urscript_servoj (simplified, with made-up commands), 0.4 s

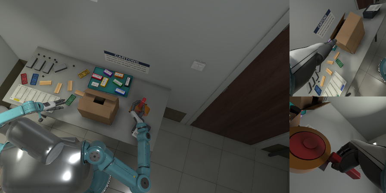R joints -56 44 39 120 15 20 -40, 362 -491 457, 90 -44 0, 43 89 17, 16, tips 15 30 124, 21 61 125, 4 62 125. L joints 45 43 -64 124 46 -74 27, 365 112 314, -9 9 -99, -71 69 12, 30, tips 55 -104 74, 27 -144 96, 4 -154 102. Torso joints 524. Base. Camera -158 -388 1758, 40 -9 -91, -4 -100 8
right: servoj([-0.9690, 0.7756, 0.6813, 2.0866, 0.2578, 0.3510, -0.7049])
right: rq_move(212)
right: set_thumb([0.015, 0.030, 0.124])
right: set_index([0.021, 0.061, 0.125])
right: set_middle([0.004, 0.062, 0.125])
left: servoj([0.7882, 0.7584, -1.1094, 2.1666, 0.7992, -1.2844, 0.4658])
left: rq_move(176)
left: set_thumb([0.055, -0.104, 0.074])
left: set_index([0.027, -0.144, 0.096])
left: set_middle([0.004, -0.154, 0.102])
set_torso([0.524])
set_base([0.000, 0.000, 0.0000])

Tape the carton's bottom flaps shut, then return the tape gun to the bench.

right: servoj([-0.9705, 0.7771, 0.6837, 2.0858, 0.2587, 0.3507, -0.7038])
right: rq_move(252)
right: set_thumb([0.016, 0.056, 0.114])
right: set_index([0.020, 0.046, 0.119])
right: set_middle([0.005, 0.052, 0.121])
left: servoj([0.7882, 0.7568, -1.1099, 2.1669, 0.7978, -1.2851, 0.4671])
left: rq_move(175)
left: set_thumb([0.055, -0.104, 0.075])
left: set_index([0.027, -0.144, 0.097])
left: set_middle([0.004, -0.153, 0.102])
set_base([-0.015, 0.108, -0.0966])
